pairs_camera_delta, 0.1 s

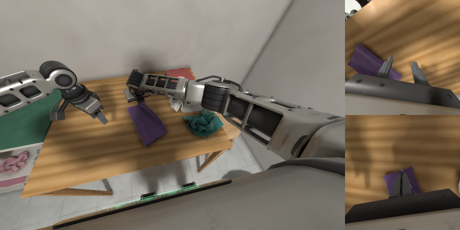R -184 -82 627, -24 19 95, 89 -34 30, 3. L -306 14 482, 0 58 82, -89 -38 27, 50. Base. Head -12 55. Camera 542, 0 -57 -82

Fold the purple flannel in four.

R: position x=-13 y=+1 z=-14 grip=-1 | L: position x=+0 y=+0 z=+0 | base forward=+0 left=+0 turn_left=+0.0
